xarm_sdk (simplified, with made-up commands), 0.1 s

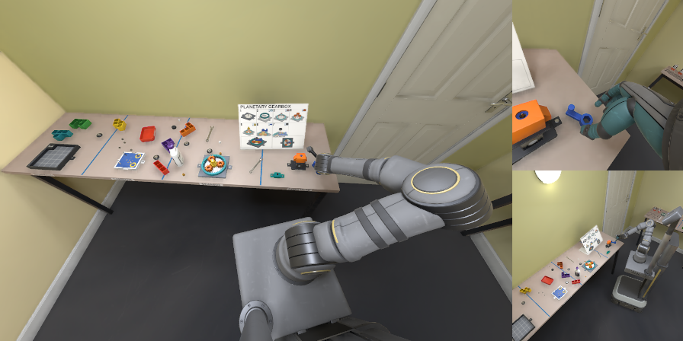R 399 -255 83, 39 7 -92, 17 -98 0, 27, tips 13 12 104, 13 67 106, 5 37 62. Base. Camera 9 142 716, 55 -13 -82, -23 -97 0
arm.set_servo_cartesian([398.7, -255.2, 83.5, -179.8, -23.3, 9.9])
arm.set_gripper_position(288)
arm.move_thumb(13.0, 11.9, 104.5)
arm.move_index(12.7, 66.6, 105.5)
arm.move_middle(5.2, 37.0, 62.3)
base.move(0.0, 0.0, 0.0)

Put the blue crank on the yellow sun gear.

arm.set_servo_cartesian([395.7, -279.6, 61.9, -180.0, -22.2, 6.7])
arm.set_gripper_position(287)
arm.move_thumb(13.0, 12.1, 104.4)
arm.move_index(12.6, 66.4, 105.5)
arm.move_middle(5.2, 37.0, 62.5)
base.move(-0.1, 0.0, 0.0)
